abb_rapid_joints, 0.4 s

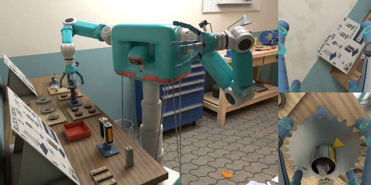R joints 42 99 -61 138 81 -69 -16, 276 -395 990, 0 -2 -100, 35 94 -2, 117, tips 0 -66 124, 65 0 123, 0 65 123, -66 0 123. L joints 8 45 43 125 -70 75 -115, 371 368 1286, 63 -78 -7, -78 -62 -5, 126, tips 0 73 123, 73 0 123, 0 -73 123, -73 0 123. Torso joints 542. Base. Camera 1057 740 1397, -74 -58 -34, -61 79 -2
T_ROB_R: MoveAbsJ [42.2,99.1,-61.0,138.0,81.2,-69.1,-16.4], vmax, fine, tool0;
T_ROB_R: g_MoveTo 117.2;
T_ROB_R: Set_thumb [0.0,-65.8,123.6];
T_ROB_R: Set_index [64.5,0.0,123.4];
T_ROB_R: Set_middle [0.0,64.7,123.4];
T_ROB_R: Set_ring [-66.0,0.0,123.4];
T_ROB_L: MoveAbsJ [8.2,44.6,43.4,124.6,-70.2,75.0,-115.0], vmax, fine, tool0;
T_ROB_L: g_MoveTo 126.1;
T_ROB_L: Set_thumb [0.0,72.7,123.1];
T_ROB_L: Set_index [72.8,0.0,123.1];
T_ROB_L: Set_middle [0.0,-72.8,123.1];
T_ROB_L: Set_ring [-72.8,0.0,123.1];
Set_torso [541.6];
Set_base [0.0,0.0,0.0];

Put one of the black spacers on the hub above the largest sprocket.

T_ROB_R: g_MoveTo 123.7;
T_ROB_R: Set_thumb [0.0,-68.8,123.6];
T_ROB_R: Set_index [68.5,0.0,123.4];
T_ROB_R: Set_middle [0.0,68.7,123.4];
T_ROB_R: Set_ring [-68.0,0.0,123.4];
